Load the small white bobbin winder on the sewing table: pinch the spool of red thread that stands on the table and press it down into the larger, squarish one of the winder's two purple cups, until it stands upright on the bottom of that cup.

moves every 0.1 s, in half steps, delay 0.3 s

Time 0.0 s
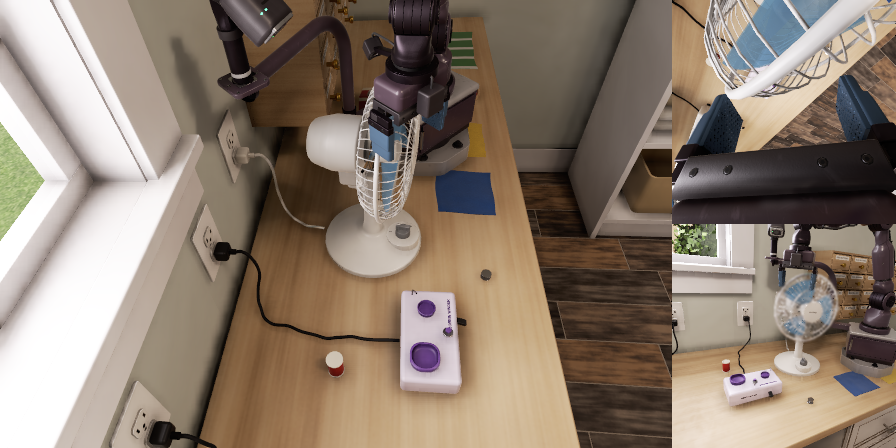C548 R517614389500600500578500563094e534553462

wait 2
R502500499
R511498495
R525496488
R547494473502496504500
R562494459502490508500
R557500448502482514500
R544506443502474519500
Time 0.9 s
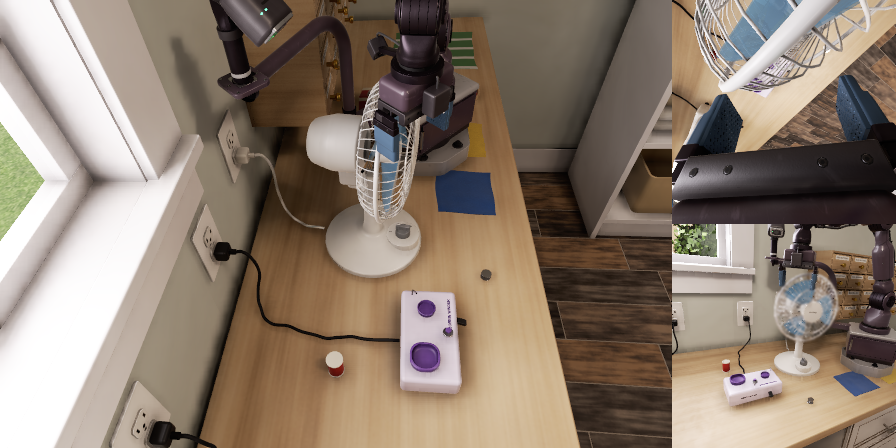C548 R520614388500600500578500563094e535553461

R525514441504472522500
R504522440502472523500
R485528441501472521500
R470530443503474521500
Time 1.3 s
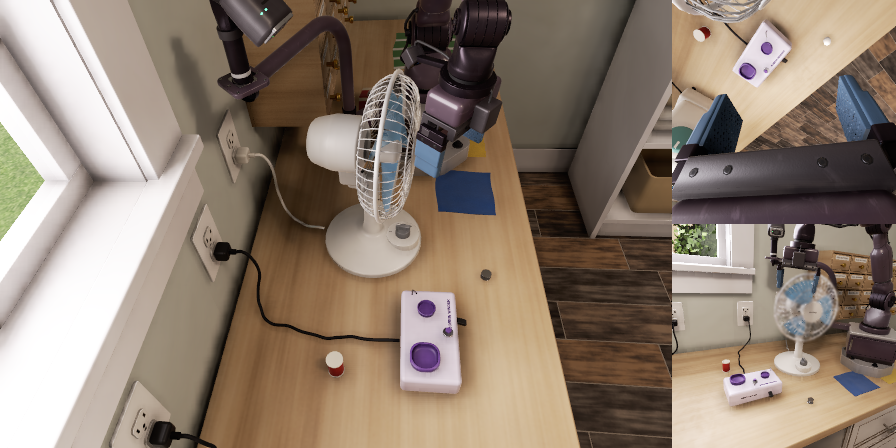C548 R533614376488599502566507575094e540560448

R471524458502482514500
R479516475500490509500
R488508488500494504500
hold
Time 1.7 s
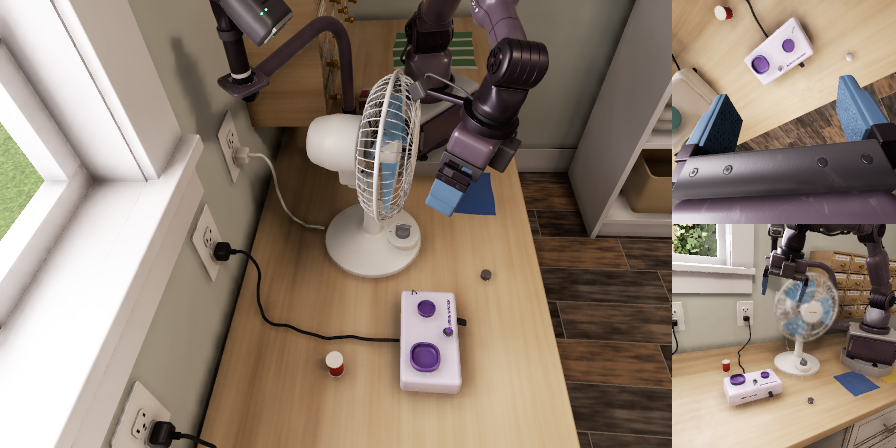C548 R530619364473596501550514586094e541567439

hold
hold
R501502497
R497514495500498500500
